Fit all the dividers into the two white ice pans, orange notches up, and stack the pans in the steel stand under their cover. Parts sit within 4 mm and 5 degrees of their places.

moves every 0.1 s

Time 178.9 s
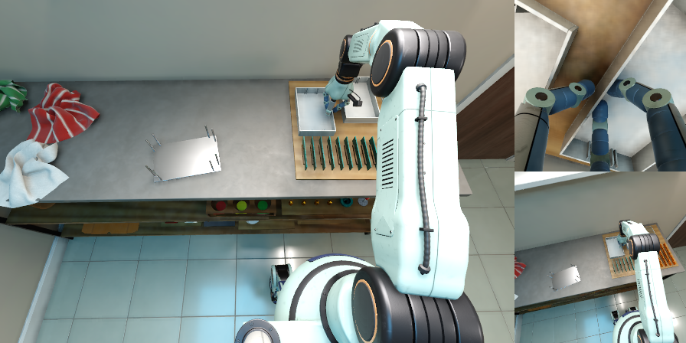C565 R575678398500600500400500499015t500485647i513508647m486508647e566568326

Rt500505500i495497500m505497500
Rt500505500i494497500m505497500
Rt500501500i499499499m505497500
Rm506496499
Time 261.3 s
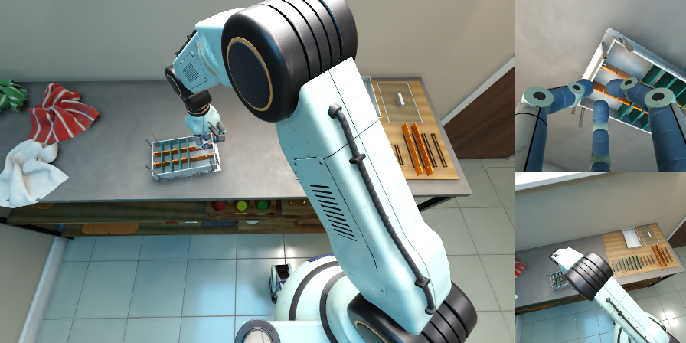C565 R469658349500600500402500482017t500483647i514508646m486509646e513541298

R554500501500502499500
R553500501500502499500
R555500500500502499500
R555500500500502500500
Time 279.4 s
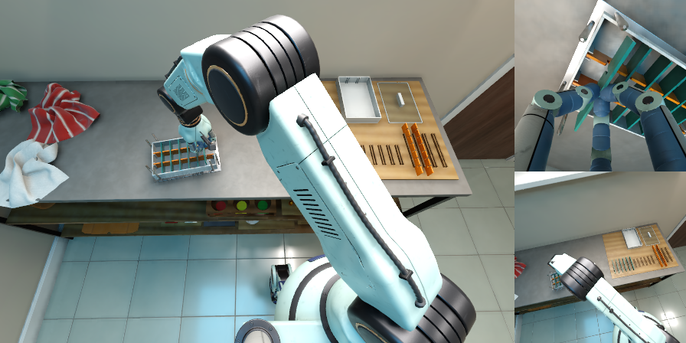C565 R458669351499600507402500481000t500492646i506504645m496504645e505551299

R500506500
R500505499
R500506500498500500500
R500509501496500500500
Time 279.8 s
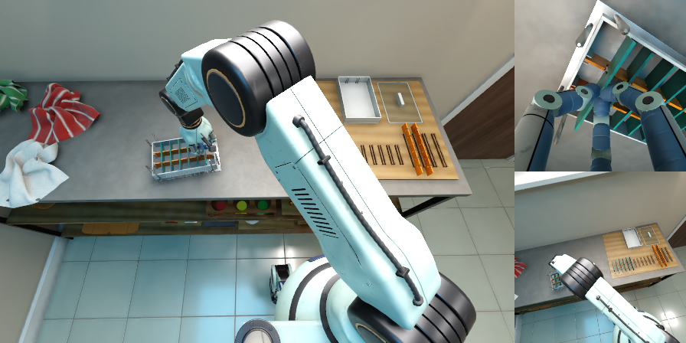C565 R458672351499600505402500481000t500492646i506504645m496504645e504552300

R500510502496500499500
R499509502496500499500
hold
R500501500499500500500
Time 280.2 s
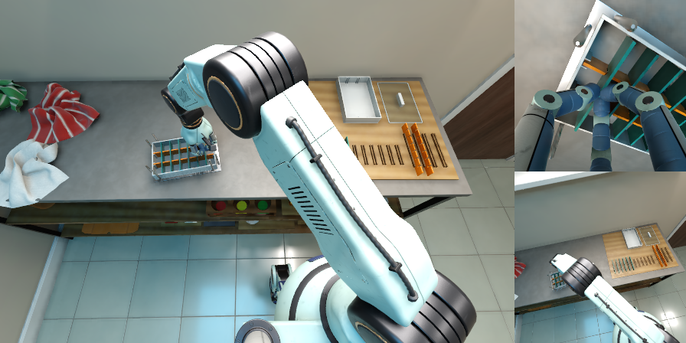C565 R458675352500600501402500481000t500492646i506504645m496504645e503557302

hold
hold
R500503500t500521487i476485480m524485479
R500505500t500507496i491494494m509494494
R500504500t500499500i501500500m499500500
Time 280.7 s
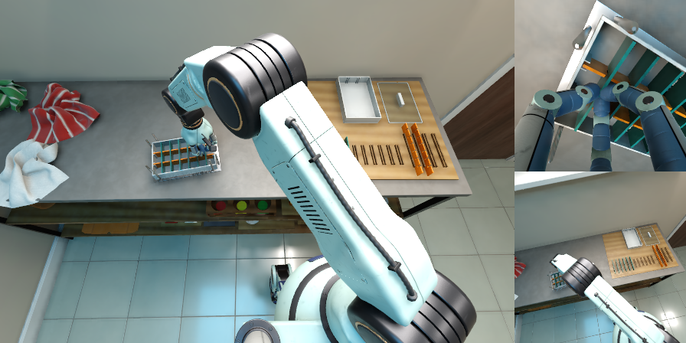C565 R458676352500600500402500481000t500491646i506504645m496504645e503558302

Rt500497500i502501500m498501500
R500497500t500496500i503502500m496502500
R500493500t500501499i500500499m500500499
R500487500t500497500i504502500m494503500
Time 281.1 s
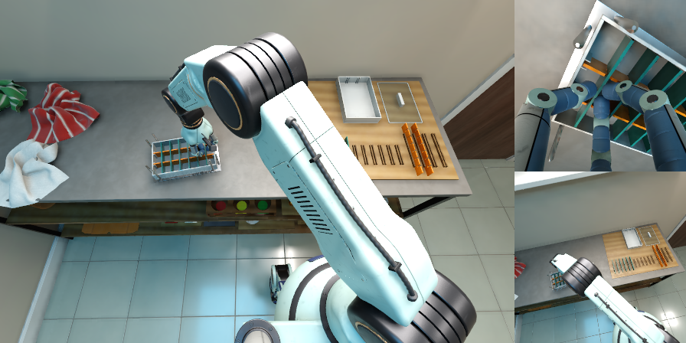C565 R458675352500600501402500481006t500487646i509506645m493506646e503557302

R501481500i505502500
R504471502500503500500t500496501i505502501m494502501
R508465504500506499500t500494500i507503501m493503501
R515471507500511498500i505503501
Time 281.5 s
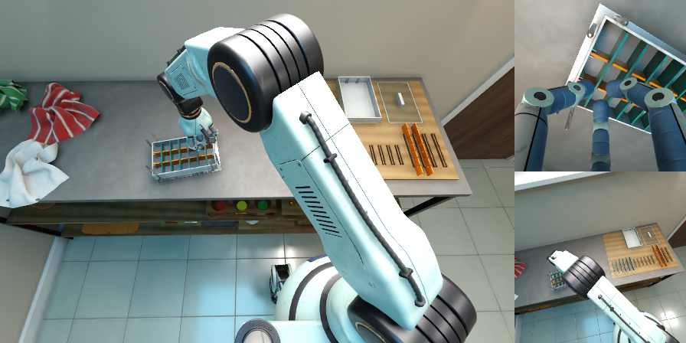C565 R459665352500600501401500484015t500484646i513508646m487508646e507550300

R521483510500516498500t500496500m496502500
R524493512501518498500
R526498512501519498500
R526499512501519498500
